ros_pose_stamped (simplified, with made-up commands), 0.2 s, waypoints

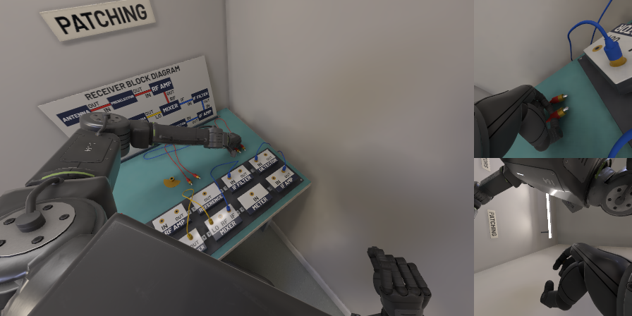R 277 -187 1086, 91 42 8, -24 35 91, 12, tips 14 22 90, 14 57 91, 5 36 63, -8 34 55, -18 33 50. L 577 223 851, 10 -2 -100, -97 21 -10, 0, tips 15 -29 89, 16 -47 91, 6 -37 56, -8 -34 51, -18 -33 46. Base. Head 22 53. Camera 120 29 1451, 55 23 -80, 38 -92 0
right_pose: {position: {x: 0.2773, y: -0.1869, z: 1.0862}, orientation: {x: 0.235, y: 0.636, z: 0.520, w: 0.519}}
right_gripper: {position: 0.0122}
right_thumb: {thumb_x: 0.0141, thumb_y: 0.0219, thumb_z: 0.0904}
right_index: {index_x: 0.0143, index_y: 0.0570, index_z: 0.0913}
right_middle: {middle_x: 0.0053, middle_y: 0.0364, middle_z: 0.0628}
right_ring: {ring_x: -0.0082, ring_y: 0.0338, ring_z: 0.0554}
right_little: {little_x: -0.0180, little_y: 0.0326, little_z: 0.0501}
left_pose: {position: {x: 0.5765, y: 0.2234, z: 0.8511}, orientation: {x: -0.628, y: 0.776, z: -0.039, w: 0.030}}
left_gripper: {position: 0.0000}
left_thumb: {thumb_x: 0.0147, thumb_y: -0.0295, thumb_z: 0.0892}
left_index: {index_x: 0.0155, index_y: -0.0471, index_z: 0.0910}
left_middle: {middle_x: 0.0056, middle_y: -0.0368, middle_z: 0.0559}
left_ring: {ring_x: -0.0081, ring_y: -0.0339, ring_z: 0.0508}
left_little: {little_x: -0.0177, little_y: -0.0333, little_z: 0.0456}
base: {forward: 0.0000, left: 0.0000, turn_left: 0.000}
head: {pan: 0.390, tilt: 0.926}

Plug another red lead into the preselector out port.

right_pose: {position: {x: 0.2773, y: -0.1867, z: 1.0862}, orientation: {x: 0.235, y: 0.636, z: 0.520, w: 0.520}}
right_thumb: {thumb_x: 0.0140, thumb_y: 0.0213, thumb_z: 0.0905}
right_index: {index_x: 0.0142, index_y: 0.0569, index_z: 0.0913}
right_middle: {middle_x: 0.0053, middle_y: 0.0364, middle_z: 0.0632}
right_ring: {ring_x: -0.0083, ring_y: 0.0340, ring_z: 0.0548}
right_little: {little_x: -0.0177, little_y: 0.0326, little_z: 0.0494}
left_pose: {position: {x: 0.5766, y: 0.2233, z: 0.8511}, orientation: {x: -0.628, y: 0.776, z: -0.039, w: 0.030}}
left_gripper: {position: 0.0004}
left_thumb: {thumb_x: 0.0157, thumb_y: -0.0395, thumb_z: 0.0842}
left_index: {index_x: 0.0175, index_y: -0.0361, index_z: 0.0840}
left_middle: {middle_x: 0.0056, middle_y: -0.0369, middle_z: 0.0539}
left_ring: {ring_x: -0.0082, ring_y: -0.0340, ring_z: 0.0495}
left_little: {little_x: -0.0177, little_y: -0.0333, little_z: 0.0436}
base: {forward: -0.0001, left: 0.0001, turn_left: 0.000}
